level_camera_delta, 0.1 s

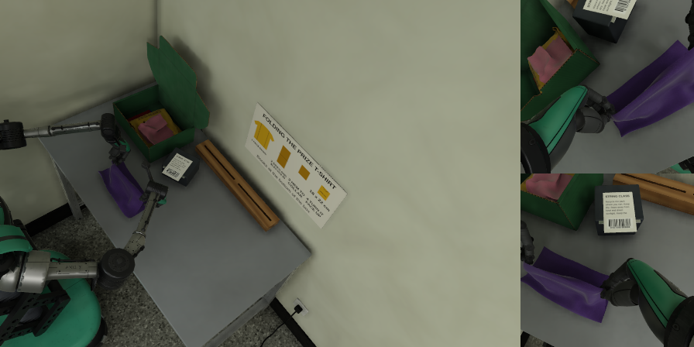R -171 1470 802, -63 78 1, 63 51 58, 0, tips 14 41 125, 21 50 126, 5 49 125, -13 47 122, -28 49 109. L -311 1469 951, -40 86 -30, -69 -50 -52, 0, tips 14 -53 119, 27 -51 125, 3 -57 126, -12 -49 122, -27 -50 109. Base. Camera 1534, 16 82 54, 98 -19 0

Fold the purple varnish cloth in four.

R505508502499500501501t506537481i497479490m500490495r500500500 L507509506499500501500t505482489i492514493m501512494r500500500l500500500
